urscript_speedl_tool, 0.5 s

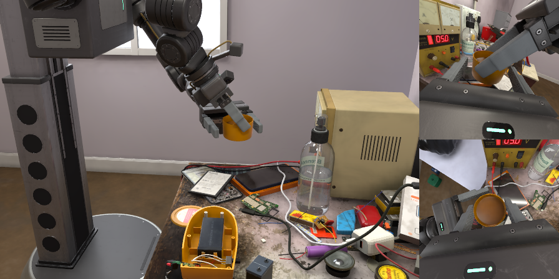R 65 286 823, 60 80 8, 14 0 -99, 66. L 59 309 823, 28 5 -96, -96 0 -28, 90. Camera 412, 0 38 93, 100 0 0

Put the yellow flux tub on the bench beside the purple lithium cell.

speedl(in_tool([-0.006, 0.135, 0.000, -0.24, 0.00, 0.32]), a=5) # right
rq_move(126) # right
speedl(in_tool([0.036, -0.034, -0.134, 0.03, -0.30, -0.02]), a=5) # left
rq_move(139) # left
